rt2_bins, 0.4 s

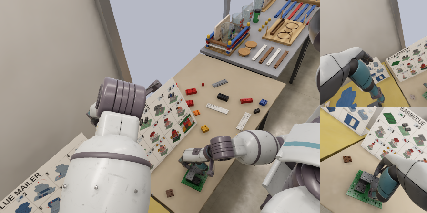R 418 106 34, -3 5 -100, 99 12 -2, 14, tips 24 34 134, 26 80 135, 9 56 80. L 520 328 506, 1 0 -100, -100 0 -1, 119, tips 22 14 152, 30 -130 154, 6 -130 154. Base. Camera 110 517 1052, 50 -46 -74, -76 -64 -12

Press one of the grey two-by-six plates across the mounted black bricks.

0 128 128 125 128 128 128 255 128 128 128 128 128 128 128 128 128 128 128 128 128 128 128 0 128 128 128 128 128 128 128 128 128 128 128 128
